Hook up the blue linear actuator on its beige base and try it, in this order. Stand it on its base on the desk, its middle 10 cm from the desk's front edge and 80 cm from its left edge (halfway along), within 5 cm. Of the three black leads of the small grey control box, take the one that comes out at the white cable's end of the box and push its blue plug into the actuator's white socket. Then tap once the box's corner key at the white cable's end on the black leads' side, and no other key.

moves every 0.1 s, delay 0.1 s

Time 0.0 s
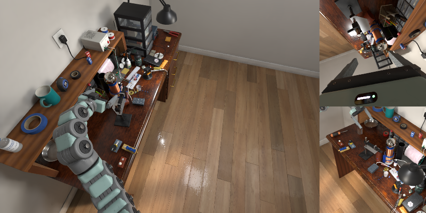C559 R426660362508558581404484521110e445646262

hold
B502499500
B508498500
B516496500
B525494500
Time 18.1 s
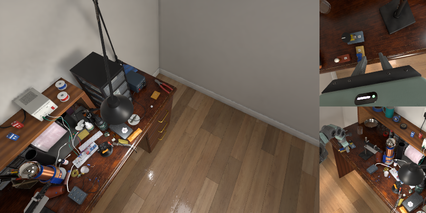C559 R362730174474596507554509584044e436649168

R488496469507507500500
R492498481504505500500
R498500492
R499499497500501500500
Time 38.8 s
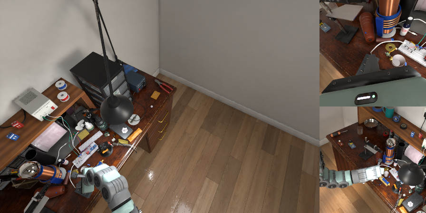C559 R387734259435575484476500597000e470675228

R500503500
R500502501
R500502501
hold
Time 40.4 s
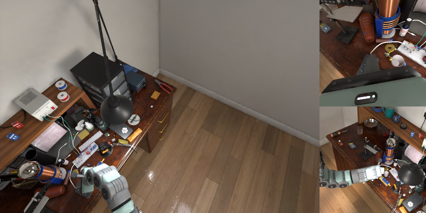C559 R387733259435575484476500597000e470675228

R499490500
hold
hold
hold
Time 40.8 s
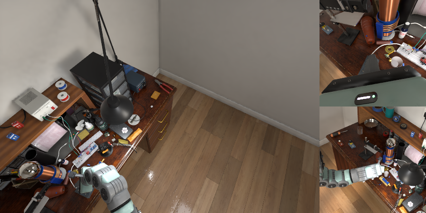C559 R387730259436575484476500597000e470674228

R503497500500502501540
R507494501500506501540
R514490502500511500540
R520486503500515500540
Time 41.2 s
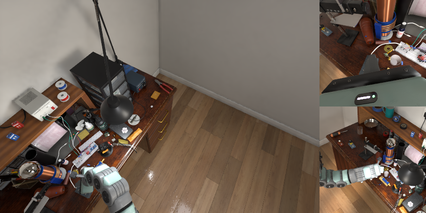C559 R389727259434574488482500598000e471674226

R523484503500517500540
R522485503499516500540
R516489502499512500540
R510493502500508500540
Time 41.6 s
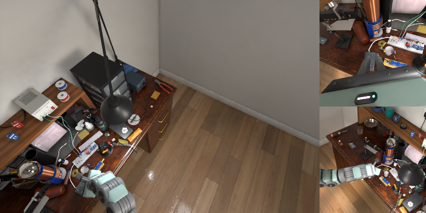C560 R398721261433574503505500600025e477672213

R505498501500504500540
R501500500500501500539
hold
hold
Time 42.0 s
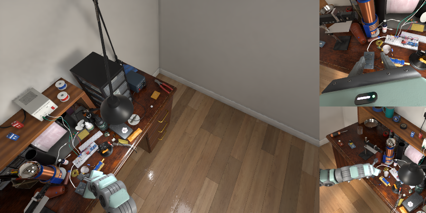C559 R400719261434574507510500599061e478671209

hold
hold
hold
hold
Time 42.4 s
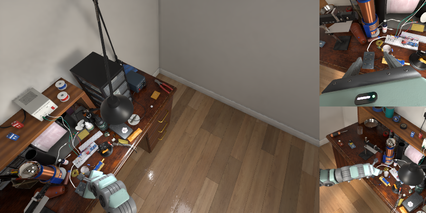C559 R400719261434574507510500599077e478671209

hold
hold
hold
hold
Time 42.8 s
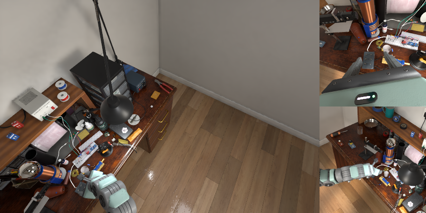C559 R400719261434574507510500599077e478671209

hold
hold
hold
hold
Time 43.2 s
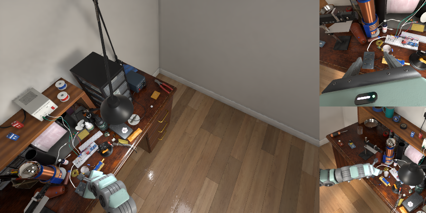C559 R400719261434574507510500599077e478671209

done
